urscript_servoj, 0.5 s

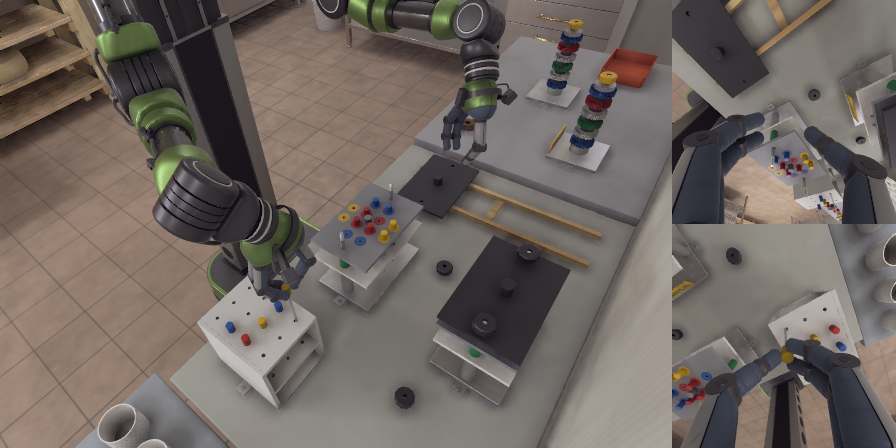R joints 23 26 73 41 -97 95, 613 -365 259, 0 0 -100, -37 -93 0, 3, tips 0 -10 144, 12 10 146, -12 10 146. L joints -5 27 70 32 -65 148, 666 85 254, -9 -20 -98, 81 -58 4, 43, tips 0 31 145, 12 -29 147, -12 -29 146. Torso joints 825. Base. Camera 952 -577 800, -49 48 -73, 77 64 -9
servoj([0.3955, 0.4588, 1.2705, 0.7089, -1.6975, 1.6592]) # right
rq_move(249) # right
set_thumb([0.000, -0.010, 0.144]) # right
set_index([0.012, 0.010, 0.146]) # right
set_middle([-0.012, 0.010, 0.146]) # right
servoj([-0.0913, 0.4699, 1.2137, 0.5607, -1.1415, 2.5878]) # left
rq_move(168) # left
set_thumb([0.000, 0.031, 0.145]) # left
set_index([0.012, -0.029, 0.147]) # left
set_middle([-0.012, -0.029, 0.146]) # left
set_torso([0.825])
set_base([0.000, 0.000, 0.0000])

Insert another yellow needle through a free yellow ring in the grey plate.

servoj([0.2931, 0.3897, 1.6161, 0.7234, -1.8499, 1.9133]) # right
rq_move(255) # right
set_thumb([0.000, -0.004, 0.142]) # right
set_index([0.012, 0.004, 0.144]) # right
set_middle([-0.012, 0.006, 0.144]) # right
servoj([-0.0907, 0.4689, 1.2155, 0.5613, -1.1417, 2.5873]) # left
rq_move(167) # left
set_index([0.012, -0.030, 0.147]) # left
set_base([0.000, 0.000, 0.0001])
